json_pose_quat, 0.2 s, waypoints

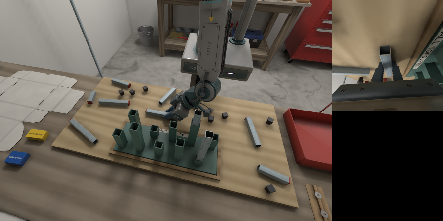R 475 -127 32, 0 -61 -80, 100 -1 1, 20. Base. Camera 873 -30 559, -61 -16 -77, -24 97 -1
{"arm": {"position": [0.475, -0.127, 0.032], "rotation": [0.228, 0.673, 0.667, -0.224], "gripper": 0.020}, "base": [0.000, 0.000, 0.000]}

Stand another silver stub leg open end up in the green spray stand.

{"arm": {"position": [0.478, -0.127, 0.035], "rotation": [0.223, 0.681, 0.663, -0.218], "gripper": 0.000}}
